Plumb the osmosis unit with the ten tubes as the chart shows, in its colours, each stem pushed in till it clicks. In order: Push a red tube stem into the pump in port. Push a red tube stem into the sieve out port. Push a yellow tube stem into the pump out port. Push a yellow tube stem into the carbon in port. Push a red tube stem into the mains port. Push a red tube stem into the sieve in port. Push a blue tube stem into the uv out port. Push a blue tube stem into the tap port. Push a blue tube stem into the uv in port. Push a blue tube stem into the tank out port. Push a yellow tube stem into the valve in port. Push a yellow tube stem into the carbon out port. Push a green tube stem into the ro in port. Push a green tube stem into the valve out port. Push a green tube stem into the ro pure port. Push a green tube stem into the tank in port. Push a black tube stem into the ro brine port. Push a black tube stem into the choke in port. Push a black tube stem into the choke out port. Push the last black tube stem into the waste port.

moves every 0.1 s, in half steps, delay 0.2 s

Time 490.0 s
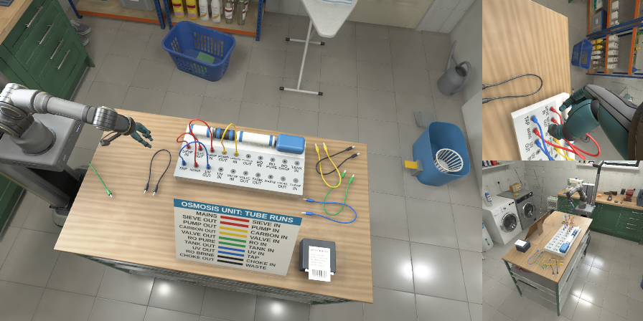C563 R415743395552579467483547587018t513518604i512561605m506537562e321691408

R407564499454460537500
R411564500456460537500
R415566499457460540500
R416564497457462542500
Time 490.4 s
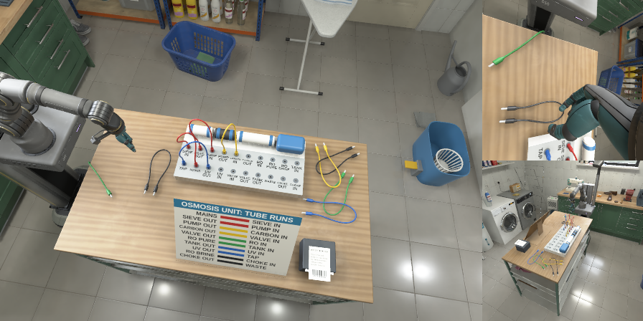C563 R397754394546578457454562563018t513518604i512561605m506537562e314687413

R418564495459462542500
R418562495460464545500
R421560494462464545500
R421556492462464545500
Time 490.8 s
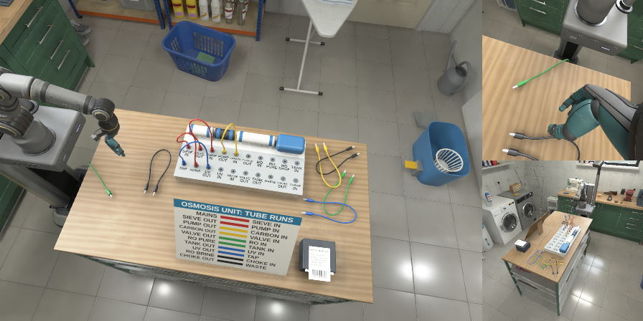C563 R382765393538576448427560533018t513518604i512561605m506537563e313686417

R422554488464462546500
R426546477466462546500
R433532464466464546500
R455510448468464547500
